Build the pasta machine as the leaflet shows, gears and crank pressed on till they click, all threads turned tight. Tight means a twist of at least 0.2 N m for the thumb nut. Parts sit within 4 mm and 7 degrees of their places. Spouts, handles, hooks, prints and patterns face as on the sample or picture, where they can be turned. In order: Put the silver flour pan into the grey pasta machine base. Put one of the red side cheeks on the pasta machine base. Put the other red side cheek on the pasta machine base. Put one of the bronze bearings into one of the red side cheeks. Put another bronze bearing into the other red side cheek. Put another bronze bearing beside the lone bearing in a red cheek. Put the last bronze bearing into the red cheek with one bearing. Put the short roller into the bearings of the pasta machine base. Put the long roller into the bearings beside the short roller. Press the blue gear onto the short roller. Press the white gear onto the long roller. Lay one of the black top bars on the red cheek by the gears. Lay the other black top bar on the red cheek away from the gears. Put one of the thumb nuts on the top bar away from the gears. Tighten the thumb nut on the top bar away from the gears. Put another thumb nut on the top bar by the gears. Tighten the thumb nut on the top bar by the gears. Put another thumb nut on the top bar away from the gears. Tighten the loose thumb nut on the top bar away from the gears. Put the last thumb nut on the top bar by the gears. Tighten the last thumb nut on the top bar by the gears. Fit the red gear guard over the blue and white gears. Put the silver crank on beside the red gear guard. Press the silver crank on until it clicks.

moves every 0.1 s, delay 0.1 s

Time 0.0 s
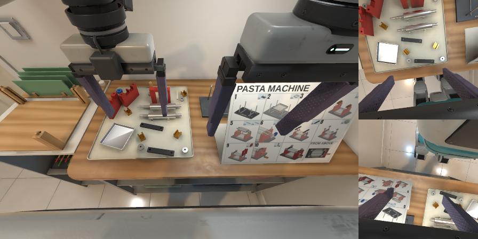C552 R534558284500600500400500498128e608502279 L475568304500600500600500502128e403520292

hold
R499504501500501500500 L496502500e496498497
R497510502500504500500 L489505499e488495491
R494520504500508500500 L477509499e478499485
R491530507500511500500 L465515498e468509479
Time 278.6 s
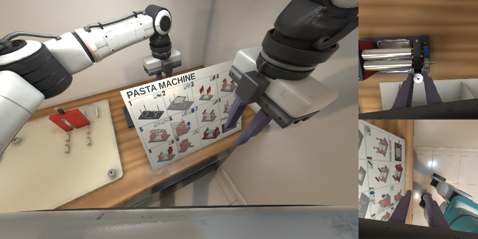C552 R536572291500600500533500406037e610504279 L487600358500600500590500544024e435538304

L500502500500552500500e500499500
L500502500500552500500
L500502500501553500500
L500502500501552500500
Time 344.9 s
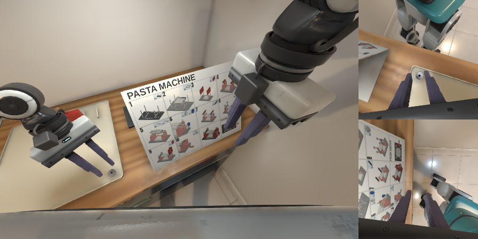C552 R536573291500600500533500406037e610504279 L442612282527594479438500421032e366544247

hold
hold
L499507499e500497500
L499515498
L499521499
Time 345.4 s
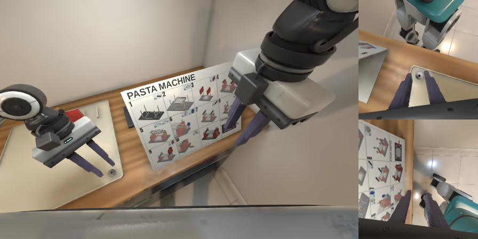C552 R536573291500600500533500406037e610504279 L441614281527594478438500422032e367544247

L500525500
L500521500
L500514500501500500500
L500506500
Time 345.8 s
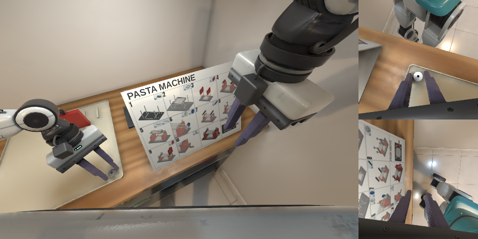C552 R536573291500600500533500406037e610505279 L441623281527594478438499422032e367546248

hold
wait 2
L500500500500500500468
hold
hold
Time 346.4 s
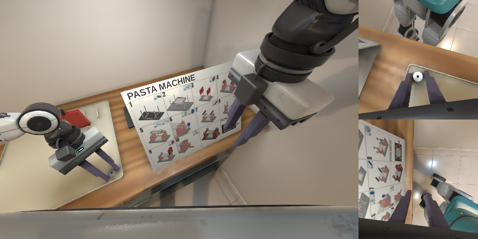C552 R536573291500600500533500406037e610505279 L441625281527594479438500422032e367547248

hold
hold
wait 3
L500492500
L500481501
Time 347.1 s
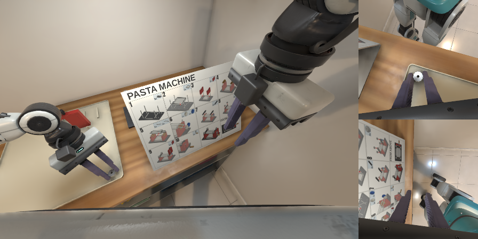C552 R536573291500600500533500406037e610505279 L441625281527594479438500422025e367547248

L500467503500499500500
L501456507500497500500
L502455518499492500500
L504461530499488500500
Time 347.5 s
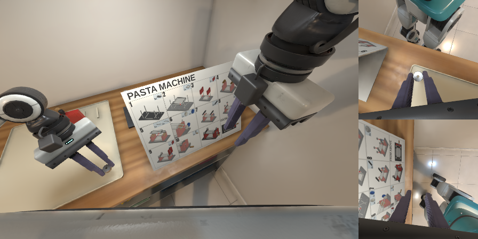C552 R536573291500600500533500406037e610505279 L441611283527594480440501420025e366544247

L505473539500484500500
L505484543500482500500
L505490544500481500500e507496520
L505492545501481500500
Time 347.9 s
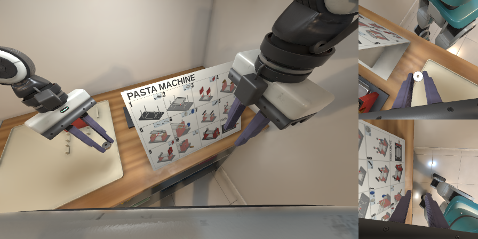C552 R536573291500600500533500406037e610504279 L443599298531594485459499409025e369542255

L504493545501482500500
L504493545501482500500
L504493545501481500500
L504493544501481500500
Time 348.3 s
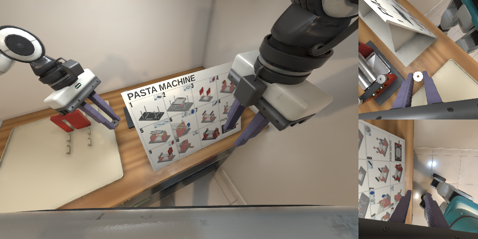C552 R536574291500600500533500406037e610505279 L445596316534594494483499401025e374542265

L504492544501482500500e513494521
L504492545501482500500
L503493545501481500500
L503493544501481500500
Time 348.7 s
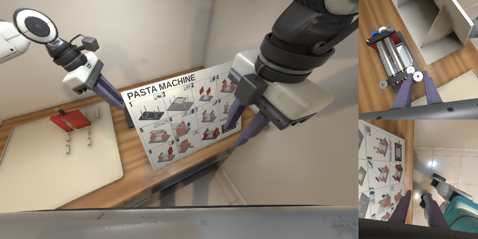C552 R536573291500600500533500406037e610505279 L447592335534594504511500401025e380539274

L504492544501481500500
L504492544501482501500
L503492543501482501500e524491522
L502493540501483500500e523491519
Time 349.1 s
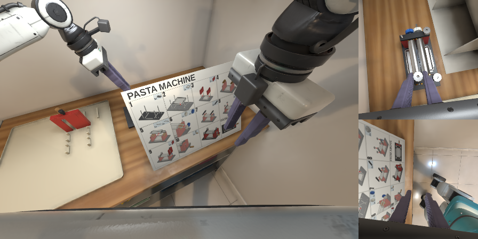C552 R536573291500600500533500406037e610504279 L448589357531594514542500409025e389538284

L501495531501487500500e518494513
L501497519501492500500
L501498509501496500500
hold
